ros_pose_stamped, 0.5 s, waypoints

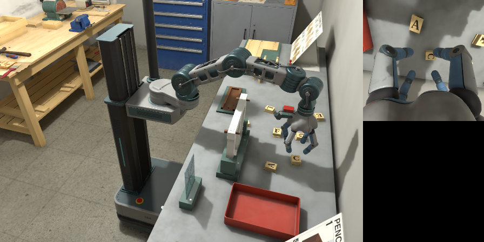R 716 -172 923, 0 -2 -100, 55 83 -2, 70, tips 0 -45 157, 44 0 158, 0 44 158, -44 0 158. Base. Camera 608 -1211 1758, -28 75 -60, 94 33 -3
pose: {position: {x: 0.7160, y: -0.1716, z: 0.9233}, orientation: {x: 0.290, y: 0.957, z: -0.008, w: 0.000}}
gripper: {position: 0.0701}
thumb: {thumb_x: 0.0000, thumb_y: -0.0449, thumb_z: 0.1574}
index: {index_x: 0.0441, index_y: 0.0000, index_z: 0.1576}
middle: {middle_x: 0.0000, middle_y: 0.0442, middle_z: 0.1576}
ring: {ring_x: -0.0442, ring_y: 0.0000, ring_z: 0.1577}
base: {forward: 0.0000, left: 0.0000, turn_left: 0.000}

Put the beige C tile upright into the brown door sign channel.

pose: {position: {x: 0.7362, y: -0.1623, z: 0.8642}, orientation: {x: 0.303, y: 0.942, z: -0.131, w: 0.067}}
gripper: {position: 0.0702}
thumb: {thumb_x: 0.0000, thumb_y: -0.0452, thumb_z: 0.1575}
index: {index_x: 0.0446, index_y: 0.0000, index_z: 0.1577}
middle: {middle_x: 0.0000, middle_y: 0.0446, middle_z: 0.1577}
ring: {ring_x: -0.0446, ring_y: 0.0000, ring_z: 0.1577}
base: {forward: 0.0002, left: 0.0000, turn_left: 0.000}
